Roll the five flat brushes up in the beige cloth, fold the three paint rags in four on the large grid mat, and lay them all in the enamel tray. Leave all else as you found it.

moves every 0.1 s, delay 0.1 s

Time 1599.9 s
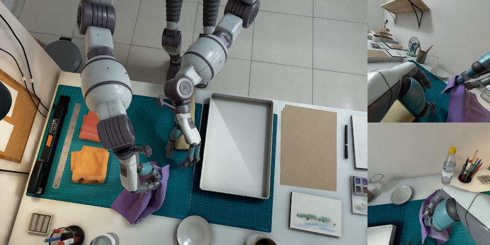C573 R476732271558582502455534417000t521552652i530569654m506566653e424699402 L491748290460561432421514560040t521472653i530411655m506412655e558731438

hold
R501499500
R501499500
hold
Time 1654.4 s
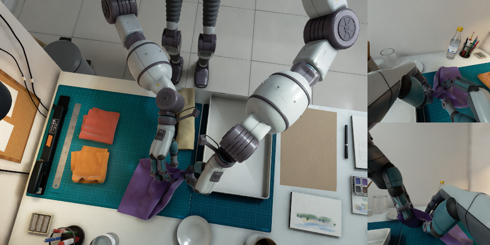C573 R487742277519565427445445437023t521536653i530580655m506580654e437723435 L502735275453585523511479597000t520451654i530436655m506437655e609676374

R501503495t500489500i500511500m500511500e496496492
R499502494t500489500i500511500m500511500e497496492
R499502495t500490500i500510500m500510500e499498494
R500502496
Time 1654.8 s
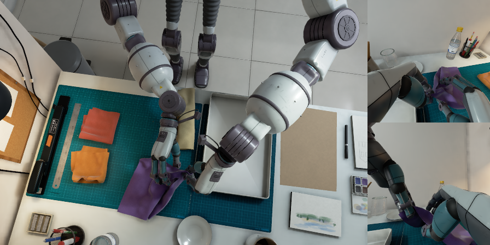C573 R488743275519563425444444439047t521524653i530592655m506592654e436722433 L501734275453585523511479597000t520451654i530436655m506437655e609676374

R500501496t501501500i500498500m500498500
R498497497t501500500i500499500m500499500
R496495499
R495493501
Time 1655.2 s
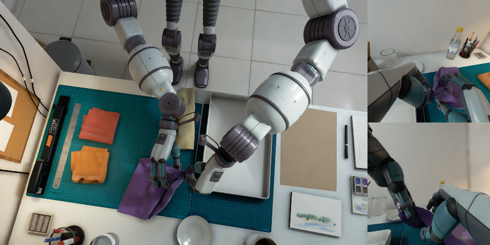C573 R488744273519563425444444439055t521520653i530596655m506596655e436722431 L501734275453585523511479597000t520451654i530436655m506437655e609676374

R496493502
R496492502
R496493502t500502500i500498500m500498500
R496494502501500501500t500501500i500499500m500499500
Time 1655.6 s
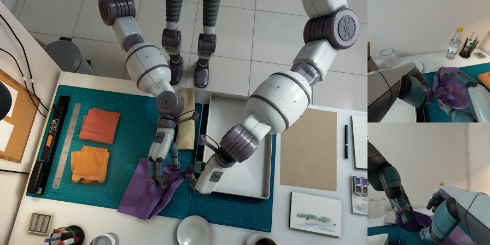C573 R486741274519563425444444439056t522520653i530596655m506596655e434722432 L501735275453585523511479597000t520451654i530436655m506437655e609676374

R498495503502499501500t500504500i500497500m500499500
R499495504502499502500t500501500i500498500m500499500
R499496505503499502500t500504500i500495500m500495500
R499496505503498502500t500506500i500493500m500492500
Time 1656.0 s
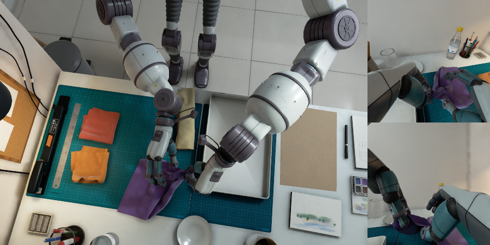C573 R485738275518565426445445437052t522522653i530594655m506595654e432721432 L501735275453585523511479597000t520451654i530436655m506437655e609676374

R499495504502498501500t500510500m500490500
R499498503t500504500i500494500m500495500
Rt500504500i500495500m500496500
Rt499500500i500499500m500499500
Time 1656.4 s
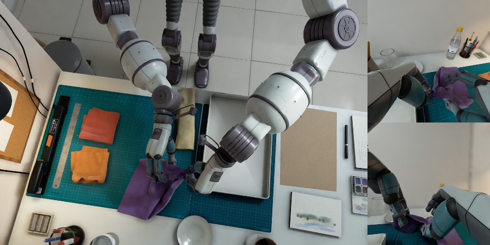C573 R484737277519567429447446435036t522530653i530586655m506585655e429721433 L501735275453585523511479597000t520451654i530436655m506437655e609676374

Rt500505499i500497499m500498499
Rt500502500i500499500m500499500
Rt500503500i500497500m500499500
Rt500506499i500495499m500498500
Rt499500500i500501500m500500501
Rt500499500m500501500
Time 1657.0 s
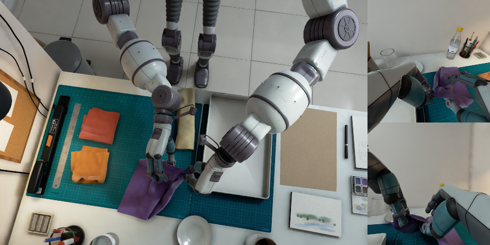C573 R484737277519567429447446435027t522534653i530581654m506583654e429721433 L501735275453585523511479597000t520451654i530436655m506437655e609676374

Rm500501500
hold
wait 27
R500500500501499501500t500502500i500498500m500498500
R501500501502499501500t500503500m500499500
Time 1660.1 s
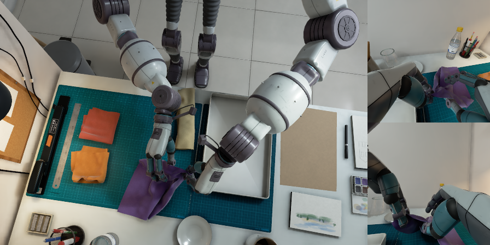C573 R484737277519567429447446435030t522533653i530583655m506583654e429721433 L501735275453585523511479597000t520451654i530436655m506437655e609676374

R501500501502499501500t500501500i500499500m500499500
R501502502502498501500t500503500i500497500m500496500
Rt500504500i500495500m500495500
R501501501501498501500m500495500
